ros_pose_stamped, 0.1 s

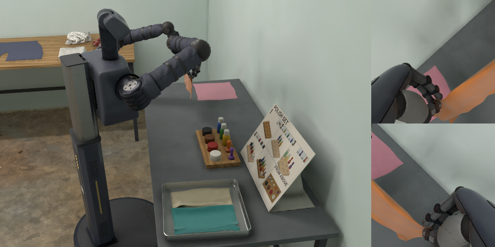R 509 83 266, 0 0 -100, 98 -19 0, 0, tips 17 33 124, 24 45 124, 6 43 124, -10 43 56, -22 42 51. L 573 267 267, -1 0 -100, -89 46 1, 0, tips 16 -41 122, 24 -53 124, 6 -53 124, -10 -43 56, -22 -42 51. Base. Camera -416 -1556 1070, 41 76 -50, 88 -48 -1
right_pose: {position: {x: 0.5088, y: 0.0827, z: 0.2659}, orientation: {x: -0.770, y: -0.638, z: 0.001, w: 0.001}}
right_gripper: {position: 0.0000}
right_thumb: {thumb_x: 0.0166, thumb_y: 0.0335, thumb_z: 0.1235}
right_index: {index_x: 0.0245, index_y: 0.0455, index_z: 0.1240}
right_middle: {middle_x: 0.0056, middle_y: 0.0434, middle_z: 0.1237}
right_ring: {ring_x: -0.0102, ring_y: 0.0431, ring_z: 0.0561}
right_little: {little_x: -0.0220, little_y: 0.0417, little_z: 0.0510}
left_pose: {position: {x: 0.5729, y: 0.2666, z: 0.2670}, orientation: {x: 0.521, y: -0.853, z: -0.003, w: 0.002}}
left_gripper: {position: 0.0000}
left_thumb: {thumb_x: 0.0155, thumb_y: -0.0415, thumb_z: 0.1224}
left_index: {index_x: 0.0239, index_y: -0.0528, index_z: 0.1244}
left_middle: {middle_x: 0.0059, middle_y: -0.0526, middle_z: 0.1238}
left_ring: {ring_x: -0.0101, ring_y: -0.0428, ring_z: 0.0558}
left_little: {little_x: -0.0218, little_y: -0.0416, little_z: 0.0511}
base: {forward: 0.0000, left: 0.0000, turn_left: 0.000}

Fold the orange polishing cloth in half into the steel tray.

right_pose: {position: {x: 0.5087, y: 0.0822, z: 0.2657}, orientation: {x: -0.770, y: -0.638, z: 0.000, w: 0.001}}
right_thumb: {thumb_x: 0.0169, thumb_y: 0.0506, thumb_z: 0.1173}
right_index: {index_x: 0.0207, index_y: 0.0380, index_z: 0.1205}
right_middle: {middle_x: 0.0050, middle_y: 0.0376, middle_z: 0.1201}
right_ring: {ring_x: -0.0104, ring_y: 0.0434, ring_z: 0.0560}
right_little: {little_x: -0.0215, little_y: 0.0415, little_z: 0.0512}
left_pose: {position: {x: 0.5728, y: 0.2660, z: 0.2678}, orientation: {x: 0.521, y: -0.853, z: -0.003, w: 0.002}}
left_thumb: {thumb_x: 0.0173, thumb_y: -0.0552, thumb_z: 0.1167}
left_index: {index_x: 0.0213, index_y: -0.0458, index_z: 0.1213}
left_middle: {middle_x: 0.0057, middle_y: -0.0463, middle_z: 0.1206}
left_ring: {ring_x: -0.0105, ring_y: -0.0424, ring_z: 0.0562}
left_little: {little_x: -0.0213, little_y: -0.0415, little_z: 0.0515}
base: {forward: 0.0000, left: 0.0000, turn_left: -0.110}
